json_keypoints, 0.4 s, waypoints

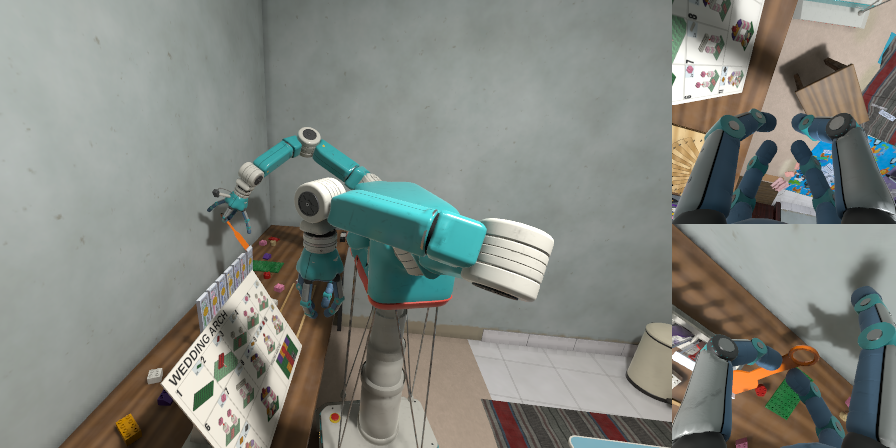R 595 -244 313, 50 -13 -86, -25 -97 0, 10, tips 0 -12 111, 75 0 122, 0 12 111, -94 0 109. L 285 412 359, 0 0 -100, -62 -79 0, 23, tips 0 18 123, 18 0 123, 0 -18 123, -18 0 123. Base. Camera 324 920 710, -12 -93 -33, -99 12 3
{"right": {"points": [535.5, -228.3, 416.1, 598.9, -229.3, 313.1, 591.4, -258.5, 313.1], "thumb": [0.0, -11.8, 110.9], "index": [75.0, 0.0, 121.6], "middle": [0.0, 11.7, 110.7], "ring": [-94.4, 0.0, 109.1]}, "left": {"points": [285.3, 411.1, 479.4, 271.8, 394.6, 359.4, 298.5, 428.6, 359.5], "thumb": [0.0, 18.4, 122.9], "index": [18.2, 0.0, 123.4], "middle": [0.0, -18.2, 123.2], "ring": [-18.2, 0.0, 123.2]}, "base": [0.0, 0.0, 0.000]}

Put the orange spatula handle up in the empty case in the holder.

{"right": {"points": [438.9, -200.4, 377.9, 538.9, -216.5, 312.8, 533.8, -235.8, 312.8], "thumb": [0.0, -4.2, 105.4], "middle": [0.0, 0.7, 103.0], "ring": [-94.5, 0.0, 109.1]}, "left": {"points": [285.3, 411.1, 479.4, 271.8, 394.6, 359.4, 298.4, 428.4, 359.4], "thumb": [0.0, 18.6, 123.0], "index": [17.8, 0.0, 123.6], "middle": [0.0, -17.9, 123.4], "ring": [-17.9, 0.0, 123.4]}}
